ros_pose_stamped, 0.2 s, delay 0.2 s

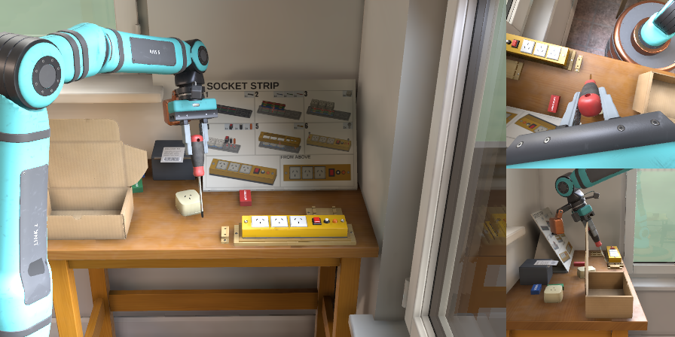R 639 70 184, -27 -36 -89, -91 40 12, 31. Base. Camera -410 -989 918, 68 57 -47, 64 -77 0
pose: {position: {x: 0.6387, y: 0.0704, z: 0.1843}, orientation: {x: 0.544, y: -0.807, z: 0.073, w: 0.219}}
gripper: {position: 0.0309}
base: {forward: 0.0000, left: 0.0000, turn_left: 0.000}

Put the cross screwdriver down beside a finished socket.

pose: {position: {x: 0.6027, y: 0.1410, z: 0.1505}, orientation: {x: 0.419, y: -0.855, z: 0.064, w: 0.301}}
gripper: {position: 0.0217}
base: {forward: 0.0000, left: 0.0001, turn_left: 0.000}
